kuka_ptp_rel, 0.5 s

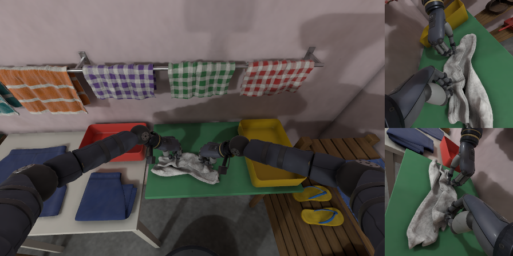R joints 51 34 -86 84 64 -32 -10, 506 -65 834, 0 1 -100, 49 87 1, 0, tips 14 45 121, 20 57 124, 5 57 124, -13 55 122, -28 57 109. L joints 47 30 -74 73 83 -43 -44, 534 86 835, 0 0 -100, -31 95 0, 0, tips 18 -46 120, 23 -58 125, 4 -55 123, -13 -54 121, -28 -56 109. Torso joints 827. Base. Head 0 50. Camera 125 0 1534, 64 0 -77, 0 -100 0

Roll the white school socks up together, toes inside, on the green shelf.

R: PTP_REL {A1 0.11, A2 -0.01, A3 0.03, A4 -0.04, A5 0.22, A6 -0.09, A7 -0.14}
R: SET_index({index_x -0.1, index_y -1.2, index_z 0.0})
R: SET_middle({middle_x -0.1, middle_y -1.4, middle_z -0.3})
R: SET_ring({ring_x 0.0, ring_y -1.0, ring_z 0.0})
L: PTP_REL {A1 0.02, A2 -0.14, A3 0.00, A4 -0.16, A5 0.00, A6 -0.02, A7 -0.01}
L: SET_thumb({thumb_x 0.2, thumb_y -3.2, thumb_z -1.3})
L: SET_index({index_x -0.5, index_y 2.2, index_z -0.6})
L: SET_middle({middle_x -0.7, middle_y 2.3, middle_z -0.3})
L: SET_ring({ring_x 0.0, ring_y 1.1, ring_z 0.0})
L: SET_little({little_x -0.1, little_y 2.0, little_z 0.0})
